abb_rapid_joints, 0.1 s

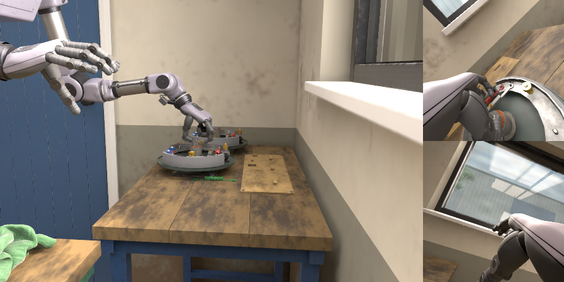R joints -37 8 140 6 -20 19, 381 -256 310, 70 26 -67, 71 -17 68, 96, tips 15 -12 123, 26 105 124, 5 106 125, -16 106 122, -40 102 103. L joints 0 16 98 24 -60 -14, 489 338 95, 3 1 -100, -97 24 -2, 29, tips 15 -16 108, 24 -76 109, 5 -44 74, -11 -40 66, -27 -37 60. Torso joints 618. Base. Camera 670 -926 346, -11 98 -19, 99 11 0
T_ROB_R: MoveAbsJ [-37.2,8.2,140.3,5.8,-19.8,18.8], vmax, fine, tool0;
T_ROB_R: g_MoveTo 96.0;
T_ROB_R: Set_thumb [15.0,-12.1,123.1];
T_ROB_R: Set_index [25.9,105.4,124.4];
T_ROB_R: Set_middle [5.0,106.3,125.3];
T_ROB_R: Set_ring [-16.1,106.2,121.7];
T_ROB_R: Set_little [-39.7,102.0,103.2];
T_ROB_L: MoveAbsJ [0.2,15.9,97.9,23.7,-60.1,-13.6], vmax, fine, tool0;
T_ROB_L: g_MoveTo 28.7;
T_ROB_L: Set_thumb [15.1,-15.8,108.3];
T_ROB_L: Set_index [23.5,-75.6,109.4];
T_ROB_L: Set_middle [5.0,-43.5,73.9];
T_ROB_L: Set_ring [-11.3,-39.8,66.4];
T_ROB_L: Set_little [-27.0,-37.5,59.5];
Set_torso [617.7];
Set_base [0.0,0.0,0.0];

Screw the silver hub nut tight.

T_ROB_R: MoveAbsJ [-37.2,8.3,140.4,5.8,-19.8,18.9], vmax, fine, tool0;
T_ROB_L: MoveAbsJ [0.0,15.9,97.7,23.8,-59.8,-13.7], vmax, fine, tool0;
T_ROB_L: g_MoveTo 27.7;
T_ROB_L: Set_thumb [14.2,-16.5,109.3];
T_ROB_L: Set_index [23.5,-74.7,109.5];
T_ROB_L: Set_middle [5.0,-43.5,74.0];
T_ROB_L: Set_ring [-11.6,-39.8,66.6];
T_ROB_L: Set_little [-27.3,-37.4,59.7];
